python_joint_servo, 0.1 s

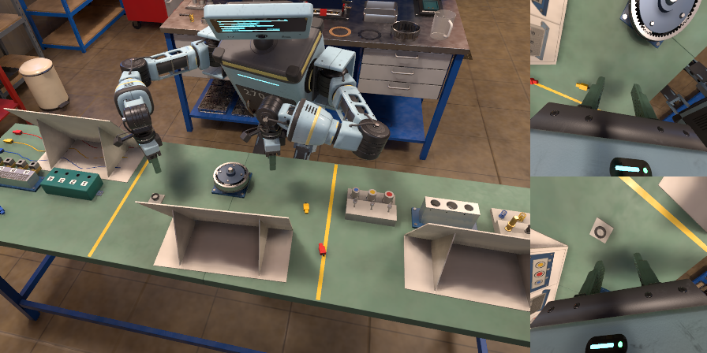R joints 121 33 -88 82 93 -94 79, 580 -191 130, 0 1 -100, -48 -88 -1, 52. L joints 116 45 -75 124 98 -102 24, 403 179 153, 0 0 -100, -82 -57 0, 48. Torso joints 407. Base. Camera 1221 633 1055, -60 -35 -72, -48 88 -3
right.servo_j([2.103, 0.570, -1.532, 1.436, 1.621, -1.647, 1.371])
right.gripper.move(0.052)
left.servo_j([2.023, 0.790, -1.317, 2.162, 1.703, -1.779, 0.423])
left.gripper.move(0.048)
torso.move(0.407)
base.move(0.000, 0.000, 0.000)

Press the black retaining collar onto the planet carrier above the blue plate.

right.servo_j([2.070, 0.448, -1.540, 1.214, 1.579, -1.618, 1.278])
left.servo_j([2.020, 0.933, -1.278, 2.215, 1.741, -1.806, 0.340])
